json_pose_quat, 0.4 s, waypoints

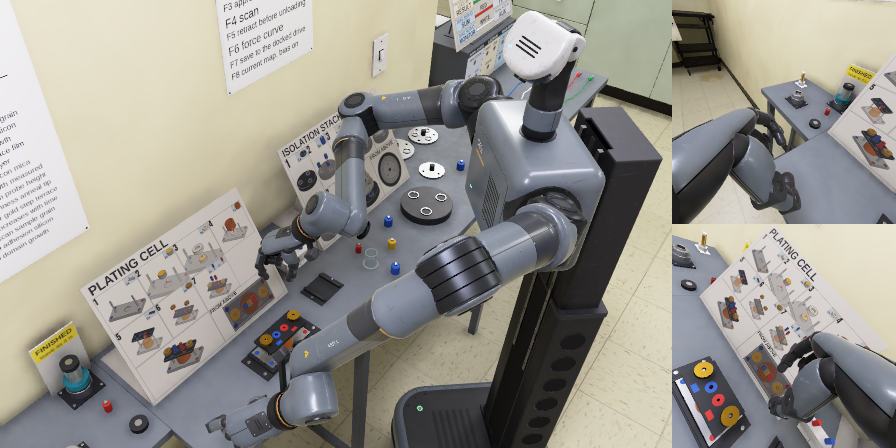R 555 -13 168, 0 0 -100, 94 -34 0, 19, tips 17 24 124, 26 75 125, 6 43 74, -13 40 67. L 637 309 129, 24 -60 -77, -86 -49 12, 23, tips 17 -19 108, 26 -73 109, 6 -44 75, -13 -41 67. Base. Camera 505 948 1167, -6 -74 -67, -100 8 0
{"right": {"position": [0.555, -0.013, 0.168], "rotation": [0.000, 0.817, 0.576, 0.003], "gripper": 0.019, "thumb": [0.017, 0.024, 0.124], "index": [0.026, 0.075, 0.125], "middle": [0.006, 0.043, 0.074], "ring": [-0.013, 0.040, 0.067]}, "left": {"position": [0.637, 0.309, 0.129], "rotation": [0.217, 0.823, -0.454, 0.263], "gripper": 0.023, "thumb": [0.017, -0.019, 0.108], "index": [0.026, -0.073, 0.109], "middle": [0.006, -0.044, 0.075], "ring": [-0.013, -0.041, 0.067]}, "base": [0.000, 0.000, 0.000]}

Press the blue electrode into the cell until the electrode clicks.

{"right": {"position": [0.544, -0.055, 0.192], "rotation": [-0.001, 0.725, 0.689, 0.001], "gripper": 0.012, "thumb": [0.018, 0.028, 0.122], "index": [0.026, 0.064, 0.124], "middle": [0.006, 0.044, 0.074], "ring": [-0.013, 0.040, 0.066]}, "left": {"rotation": [0.216, 0.823, -0.454, 0.263], "thumb": [0.018, -0.019, 0.108], "index": [0.027, -0.073, 0.109], "middle": [0.006, -0.044, 0.074]}, "base": [0.000, 0.000, 0.001]}
